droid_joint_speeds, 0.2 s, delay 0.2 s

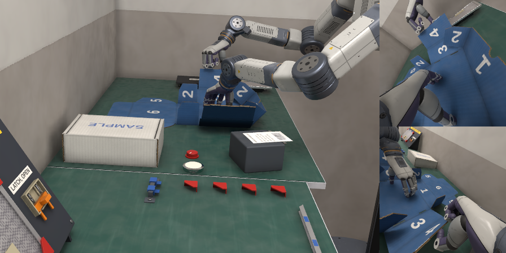R joints 18 40 -9 88 74 -66 -28, 562 -307 105, 0 26 -97, 83 54 14, 9, tips 15 18 106, 21 42 64, 6 44 74, -10 40 66, -22 39 60. L joints 47 15 -71 77 59 -48 -16, 532 -64 16, 2 -1 -100, -36 93 -2, 96, tips 16 8 123, 21 -106 124, 4 -106 125, -13 -107 122, -28 -104 102. Torso joints 771. Camera 615 1524 520, 2 -94 -33, -100 -3 5

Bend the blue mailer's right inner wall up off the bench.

[0.26, -0.15, -0.41, 0.32, -0.27, -0.20, 0.03, 0.90, 0.000, 0.000, 0.000, 0.000, 0.000, 0.000, 0.000, 0.000, 0.000, 0.000, 0.000, 0.000, 0.000, 0.000, 0.000, 0.00, 0.00, 0.00, 0.01, -0.01, 0.00, 0.01, 0.00, 0.000, 0.000, 0.000, 0.000, 0.000, 0.000, 0.000, 0.000, 0.000, 0.000, 0.000, 0.000, 0.000, 0.000, 0.000, 0.000]
